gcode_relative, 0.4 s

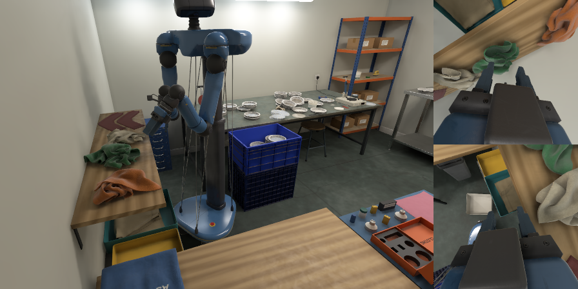R 409 84 1181, 50 31 -81, 73 -65 20, 49. L 570 231 1255, 65 -21 -73, 71 51 49, 50. Base. Camera 1111 1145 1676, -67 -61 -44, -67 75 -2

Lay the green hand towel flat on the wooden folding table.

T2 G91 G1 X25.0 Y-20.9 Z0.3 A-8.9 B4.2 C9.9 S50.0
